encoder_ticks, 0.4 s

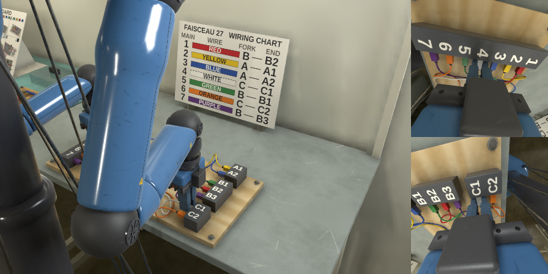R joints -14 -40 135 0 -95 104, 193 -188 897, 0 0 -100, -100 0 0, 11. L joints -6 -26 128 1 -102 96, 274 192 895, 0 -1 -100, 100 -1 0, 11. Torso joints 768. Base. Camera -378 -612 1534, 71 46 -53, 54 -84 0
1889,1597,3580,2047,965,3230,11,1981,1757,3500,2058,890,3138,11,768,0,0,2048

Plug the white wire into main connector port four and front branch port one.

1896,1596,3581,2038,964,3222,0,1990,1756,3500,2047,889,3127,0,768,0,0,2048
